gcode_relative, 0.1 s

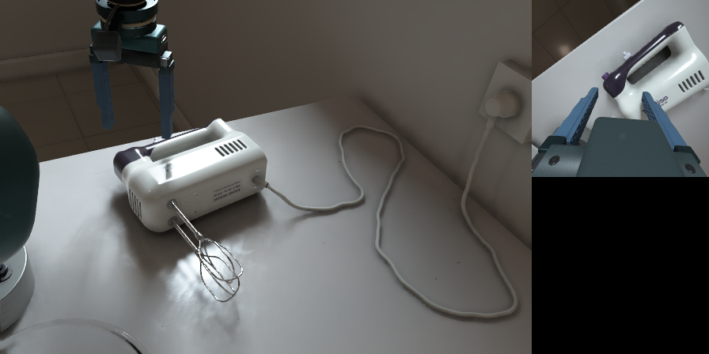R 243 109 111, 0 -1 -100, 80 -60 1, 70. Camera 85 -486 534, 40 65 -64, 88 -46 9

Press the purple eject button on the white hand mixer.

G91 G1 X0.5 Y0.5 Z-0.7 A0.0 B0.0 C0.0 S70.1
